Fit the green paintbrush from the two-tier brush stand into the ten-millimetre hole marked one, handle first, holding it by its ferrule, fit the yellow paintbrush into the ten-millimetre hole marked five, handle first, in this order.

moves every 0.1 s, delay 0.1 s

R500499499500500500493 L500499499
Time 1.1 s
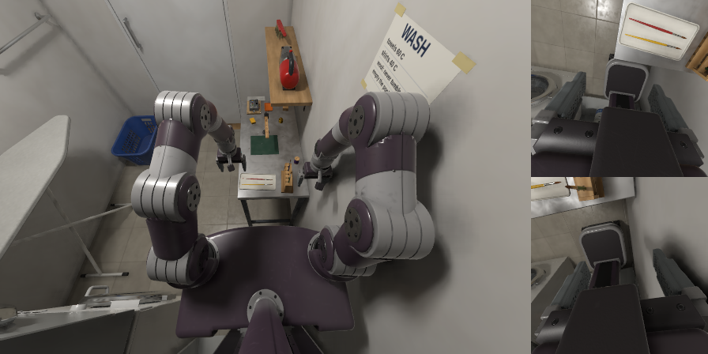C560 R549668336500600499600500504094e548549302 L463677360500600499600500503094e458562320

R497501500500502499500
R493503503501506498485
R490506507502509497500
R486508510502513495485
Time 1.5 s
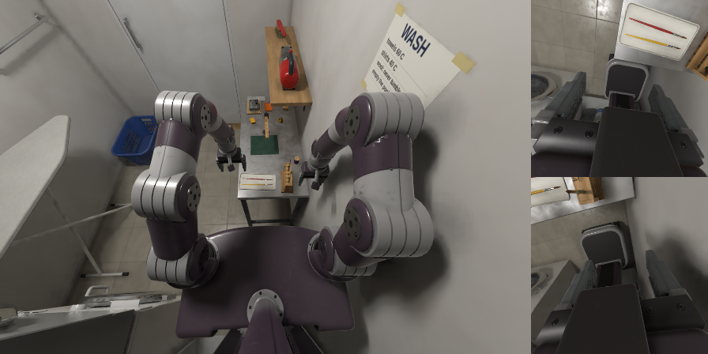C560 R546669338503600500600497496074e545550303 L463677360500600499600500503094e458562320

R484510512502515495500
R483510513503516495489
R483510512505516495500
R483509512507516495497
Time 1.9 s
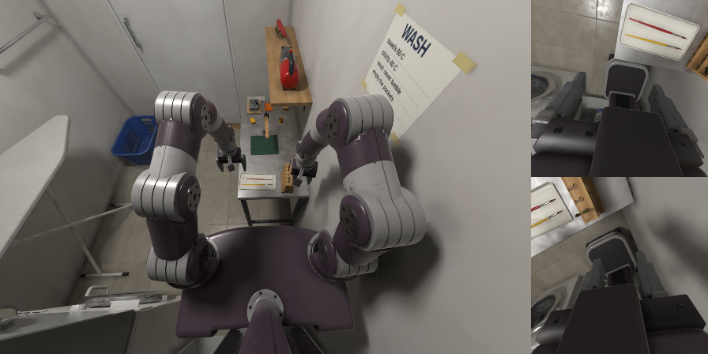C560 R539675344513599503594488469045e538556308 L463677360500600499600500503094e459562320

R484508512508515496500
R486508511510515496497
R488507511512514497500
R488506511512513497497
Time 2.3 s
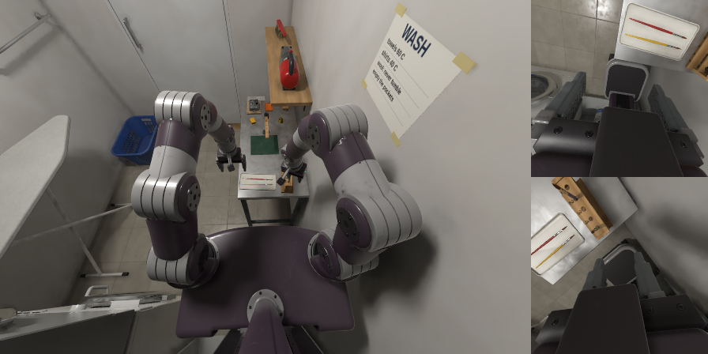C560 R533678349520597513586488450042e532562307 L463677360500600499600500503094e459562320

R489506510512513497500
R489506509513513496500
R489505509513512497500
R490504509511510498497
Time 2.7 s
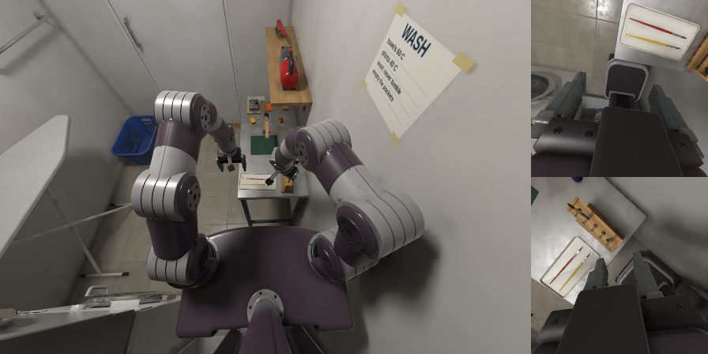C560 R528681354530592526573496432036e527569304 L463677360500600499600500503094e459562320

R493503507509508498500
R496503504507506498500
R497501502504504499500
hold
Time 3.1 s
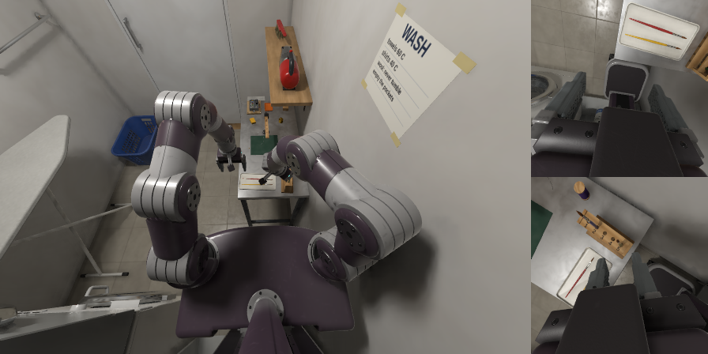C560 R526683357535588531567500426036e524574303 L463677360500600499600500503094e459562320

hold
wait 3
R501499498
hold
R501499498
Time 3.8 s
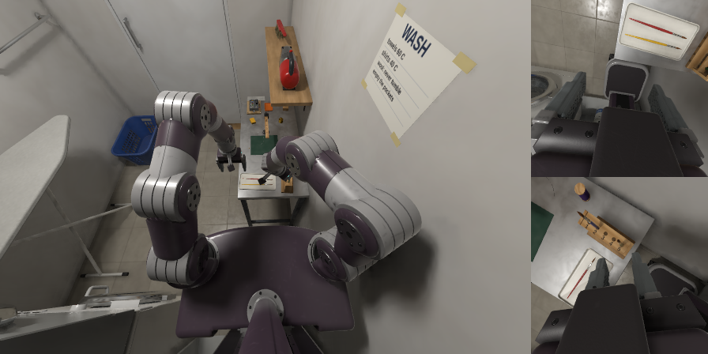C560 R526683356535588531567500426036e524574303 L463677360500600499600500503094e459562320

hold
hold
R503506500500500500492
R506514502500500500488
R508518504
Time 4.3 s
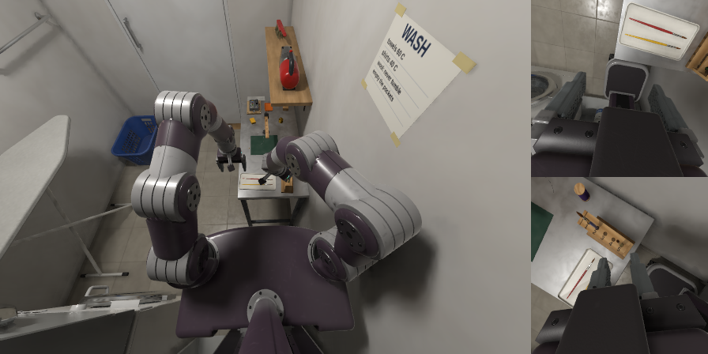C560 R527685356535588531567499426024e524576305 L463677360500600499600500503094e459562320

R509518505
R508518505
R507517506
R506514505501499500500
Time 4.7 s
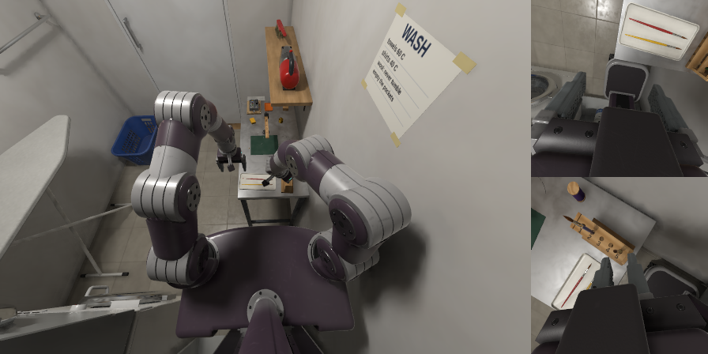C560 R530693359535589531567499426024e525583308 L463677360500600499600500503094e459562320

R505511503
R503506501
hold
hold
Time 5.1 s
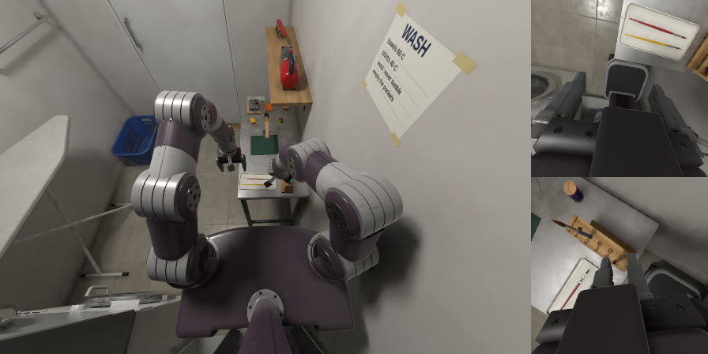C560 R532697360535588531568500426024e526586309 L463677360500600499600500503094e459562320

R500499499500500500476
hold
hold
hold
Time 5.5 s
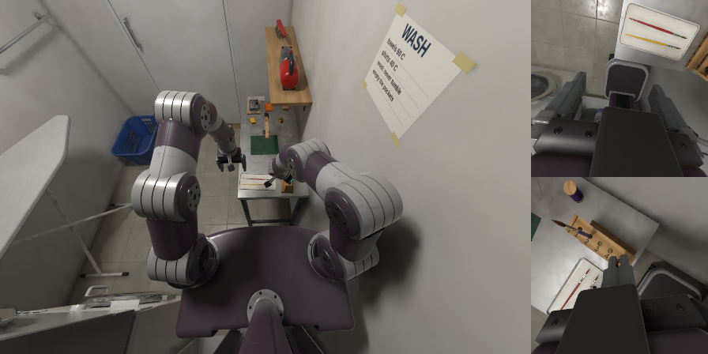C560 R532697360535588531568499426004e526586309 L463677360500600499600500503094e459562320

hold
R500499499
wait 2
R500491499500502500500
R500481499500504500500
R500472499500506500500
R500466499500507500500
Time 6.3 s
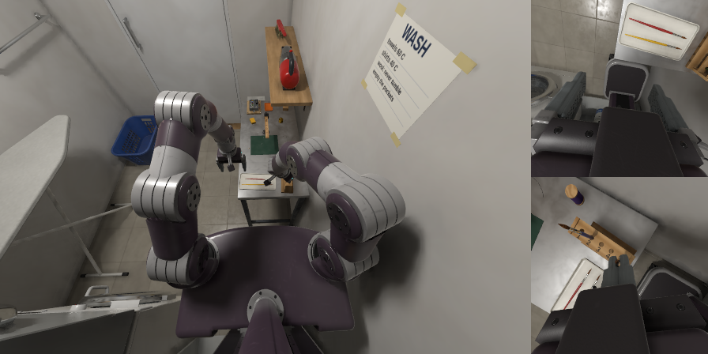C560 R532692360536588530565500424004e526581308 L463677360500600499600500503094e459562320

R500461499500508500500
R500459500500509500500
R500463499500511500500
R499470501500512500500
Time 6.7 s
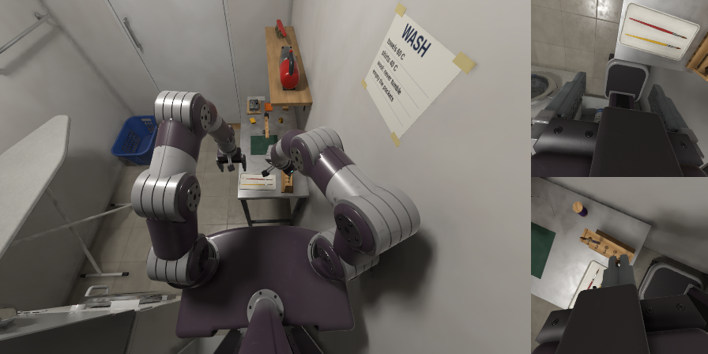C560 R532674361539588526553501415004e527569305 L463677360500600499600500503094e459562320

R491480514500513500500
R484489528501514500500
R483499535502514500500e485518531 Le500502500
R487506536502514501500e487521534
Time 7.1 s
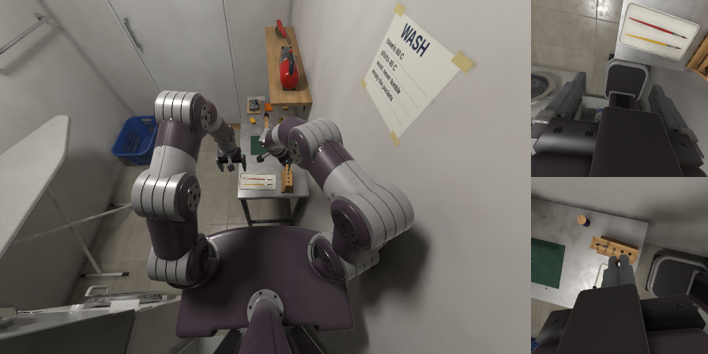C560 R527668369543588519537501407004e523572313 L463677360500600499600500503094e459562320

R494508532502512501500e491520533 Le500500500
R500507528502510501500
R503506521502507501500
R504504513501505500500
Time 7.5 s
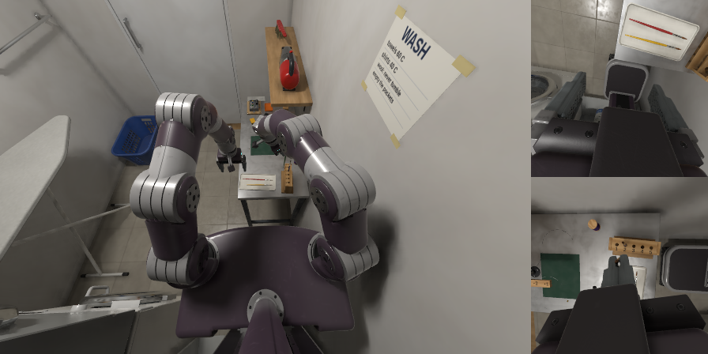C560 R525673382545588511520503402004e520580325 L463678359500600499600500504094e459562319

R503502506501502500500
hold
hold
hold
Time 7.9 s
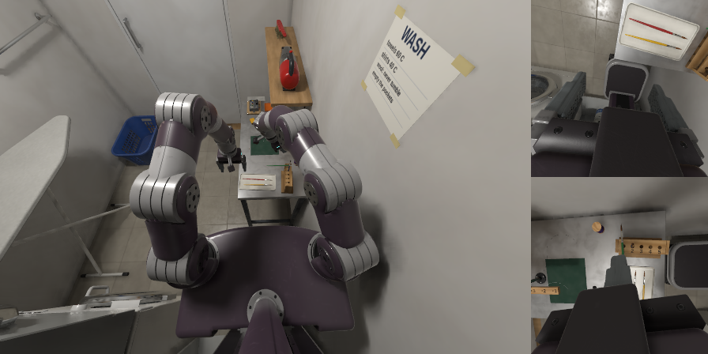C560 R526674385546588511517503401000e520580327 L463677360500600499600500504094e459562320

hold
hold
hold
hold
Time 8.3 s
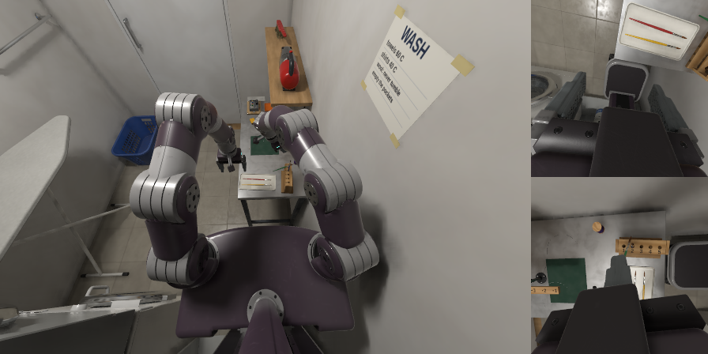C560 R526674385546588511517504402000e520580327 L463677360500600499600500504094e459562320

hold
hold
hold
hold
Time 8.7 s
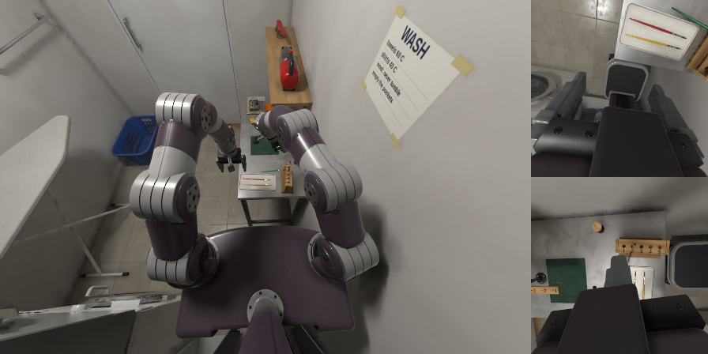C560 R526674385546588511517504402000e520580327 L463677360500600499600500504094e459562320

hold
R499506499500503502510 L491499498
R498513498500506505500 L480499498
R497520498500508507500 L469499498
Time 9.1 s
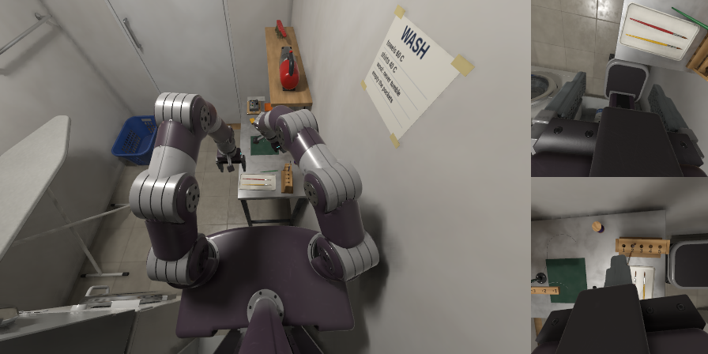C560 R525676385544589509514504401010e520582329 L460677359500600499600500503094e456562320

R496525498500510509508 L462499498
R495529498500511511500 L457499497
R495531498500512511508 L456499497
R495531498500513511500 L460499497
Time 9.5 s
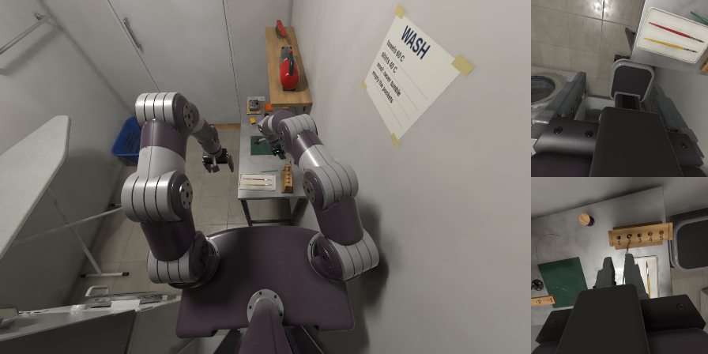C560 R523688384533595503498504400026e522590332 L444677359501600499600499503094e445562319

R495530498500513512505 L465499498
R496528498500511511500 L473499498
R497524499500509509503 L481499498
R497518499500507507500 L490499498
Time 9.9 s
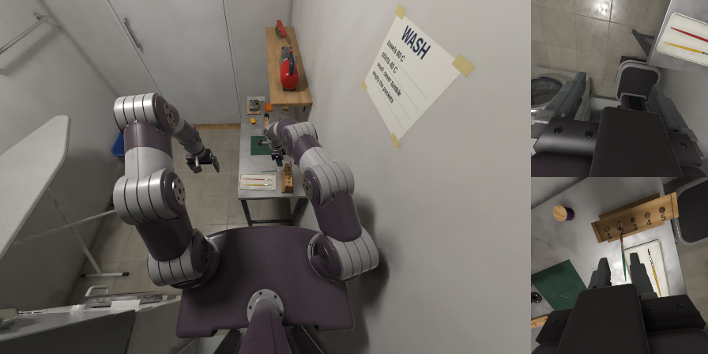C560 R521701384518598497479501402034e526599335 L430678358501600499600499503094e438563318

R498511499500505505500
R500505499500503503500
hold
hold
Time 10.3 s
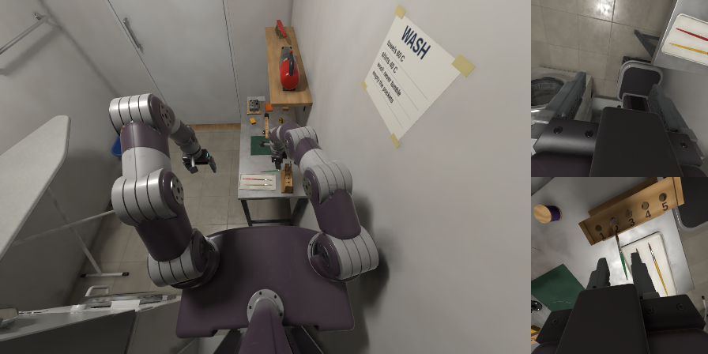C560 R520706384512599496472499404034e527602336 L428678358500600499600500503094e437563318

hold
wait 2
L502498499
hold
hold
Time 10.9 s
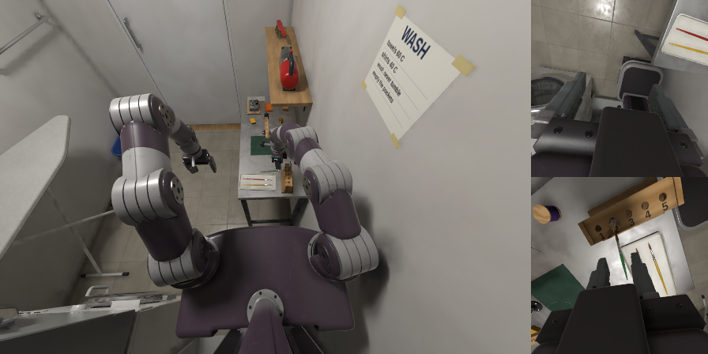C560 R520706384512599496472499404034e527601336 L428677358500600499600500503094e438563318

hold
R501507498501500500490
R502516498501500500485
R503519498
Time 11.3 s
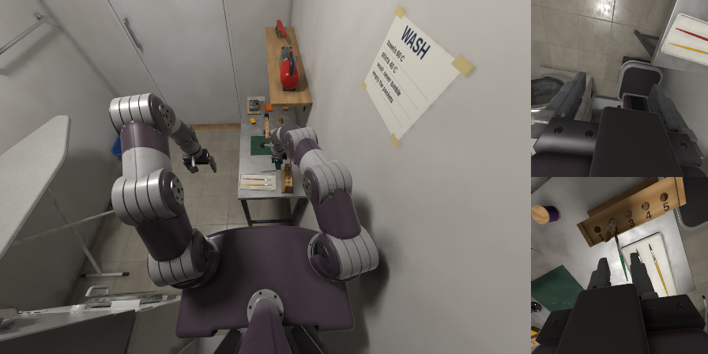C560 R521710383512599497472500404019e527604336 L428677358500600499600500503094e438563318

R503517498
R503515498
R502512499
R501507498
